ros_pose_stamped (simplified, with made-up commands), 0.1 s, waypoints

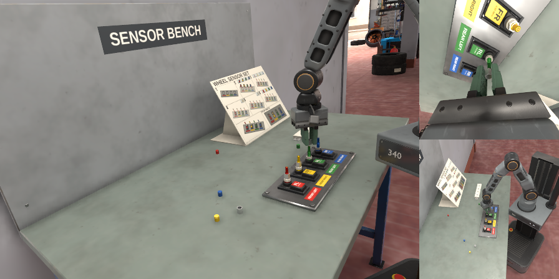R 263 -269 96, 0 0 -100, 94 -34 0, 13. Base. Camera 794 404 435, -28 -90 -34, -93 34 -13
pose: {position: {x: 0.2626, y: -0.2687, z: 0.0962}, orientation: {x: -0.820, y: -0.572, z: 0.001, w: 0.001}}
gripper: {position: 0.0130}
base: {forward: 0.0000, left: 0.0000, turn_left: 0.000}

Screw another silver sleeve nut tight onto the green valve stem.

pose: {position: {x: 0.2632, y: -0.2691, z: 0.0913}, orientation: {x: -0.820, y: -0.572, z: 0.001, w: 0.000}}
gripper: {position: 0.0000}
